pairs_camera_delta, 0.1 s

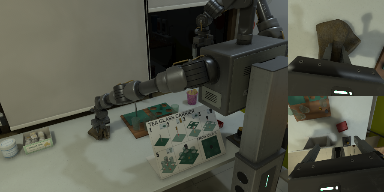R 347 -234 1367, 7 89 44, 87 -27 41, 110. L -294 228 1551, -16 67 73, 85 -29 45, 25. Base. Camera 913, -7 -89 -44

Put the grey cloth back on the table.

R: position x=+0 y=+0 z=+0 | L: position x=+0 y=+3 z=+1 rotation rx=+0.3 ry=-0.2 rz=+0.4 grip=+40 | base forward=+0 left=+0 turn_left=+0.0
